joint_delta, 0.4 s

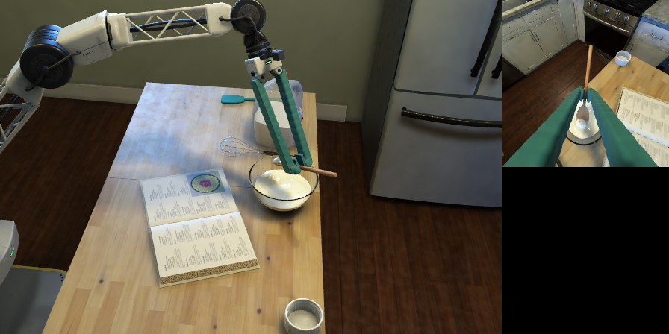R joints -13 36 48 -27 77 -112, 1162 69 183, 40 -36 -84, -78 -62 -10, 9. Torso joints 171. Camera 1120 -1105 1128, -6 77 -64, 99 10 3

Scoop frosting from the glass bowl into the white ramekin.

R499500501497499502491
